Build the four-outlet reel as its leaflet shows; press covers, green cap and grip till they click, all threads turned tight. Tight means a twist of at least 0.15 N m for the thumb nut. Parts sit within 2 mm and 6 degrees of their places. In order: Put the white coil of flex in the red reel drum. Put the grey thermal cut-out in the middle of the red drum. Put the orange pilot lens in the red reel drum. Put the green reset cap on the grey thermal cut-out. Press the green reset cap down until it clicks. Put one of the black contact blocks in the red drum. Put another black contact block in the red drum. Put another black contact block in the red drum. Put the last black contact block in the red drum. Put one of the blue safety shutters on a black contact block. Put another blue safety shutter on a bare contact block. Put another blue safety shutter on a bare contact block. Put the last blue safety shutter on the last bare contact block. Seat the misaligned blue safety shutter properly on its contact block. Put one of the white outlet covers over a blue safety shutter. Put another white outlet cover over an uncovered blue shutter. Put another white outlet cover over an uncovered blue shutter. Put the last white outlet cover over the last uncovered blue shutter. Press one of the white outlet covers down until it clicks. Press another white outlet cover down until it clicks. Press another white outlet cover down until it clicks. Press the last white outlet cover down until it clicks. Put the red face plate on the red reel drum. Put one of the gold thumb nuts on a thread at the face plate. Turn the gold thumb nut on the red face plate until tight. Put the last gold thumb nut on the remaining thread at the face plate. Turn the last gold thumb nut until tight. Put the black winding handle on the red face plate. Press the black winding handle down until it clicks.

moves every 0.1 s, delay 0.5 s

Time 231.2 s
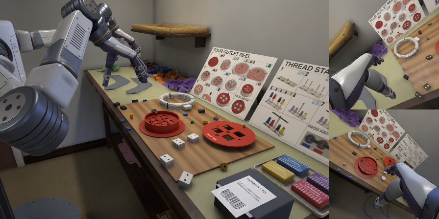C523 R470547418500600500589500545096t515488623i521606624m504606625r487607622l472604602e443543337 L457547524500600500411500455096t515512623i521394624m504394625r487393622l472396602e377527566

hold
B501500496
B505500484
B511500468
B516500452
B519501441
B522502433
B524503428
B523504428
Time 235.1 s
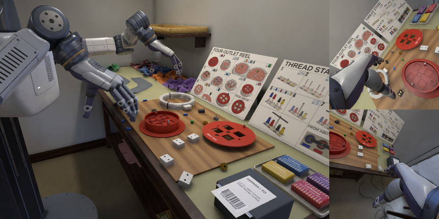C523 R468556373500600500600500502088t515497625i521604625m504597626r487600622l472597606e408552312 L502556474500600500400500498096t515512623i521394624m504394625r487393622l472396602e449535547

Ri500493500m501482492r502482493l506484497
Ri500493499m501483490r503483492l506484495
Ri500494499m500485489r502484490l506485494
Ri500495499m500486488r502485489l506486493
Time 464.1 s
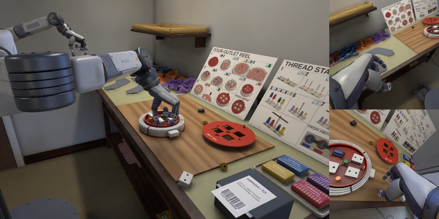C523 R504584412489599489599511507020t515523624i515572625m506543574r490540566l479539559e447528340 L382550567510593464405498469027t515486624i521423625m506466576r491468567l480466561e277530563

R518505449495514502500
R515512455496513503500
R513516462497511503500
R511516470497509502500
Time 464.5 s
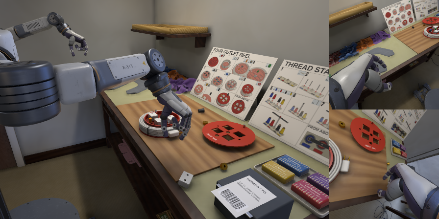C523 R511584391483597485598515486020t515523624i515572625m506543574r490540566l479539559e443530335 L382550567510593464405498469027t515486624i521423625m506466576r491468567l480466561e277530563

R508513478498506501500
R504507488499504501500
hold
hold
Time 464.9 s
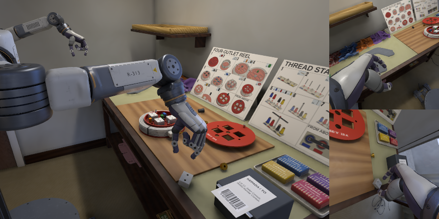C523 R517587372475596484593518467020t515523624i515572625m506543574r490540566l479539559e441531334 L382550567510593464405498469027t515486624i521423625m506466576r491468567l480466561e277530563

R500500501
hold
hold
R497507506499500500500t500498500i500502500
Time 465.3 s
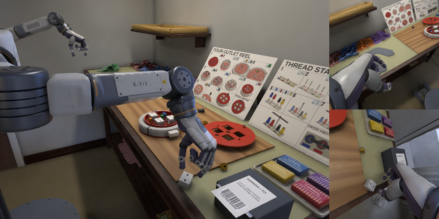C523 R519591364472595484589520459020t515523624i515572625m506543574r490540566l479539559e442531335 L382550567510593464405498469027t515486624i521423625m506466576r491468567l480466561e277530563

R494513511
R494518513498500500500
R496518510
R497518506
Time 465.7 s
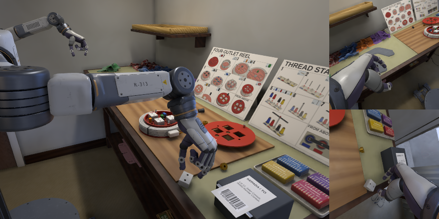C523 R519591365472595484589520459020t515523624i515572625m506543574r490540566l479539559e442531335 L382550567510593464405498469027t515486624i521423625m506466576r491468567l480466561e277530563

R498516503
R499511501
hold
hold
